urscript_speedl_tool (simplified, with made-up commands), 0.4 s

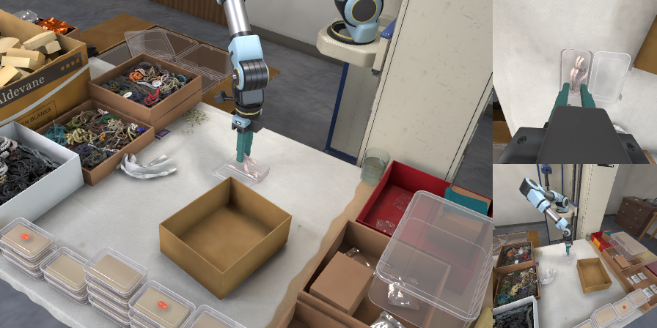R 58 844 1054, 0 100 0, -56 0 -83, 22. Camera 896, 5 64 77, 100 -8 0

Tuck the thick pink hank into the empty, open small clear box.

speedl(in_tool([-0.032, -0.002, 0.062, 0.00, 0.00, 0.00]), a=5)
rq_move(214)
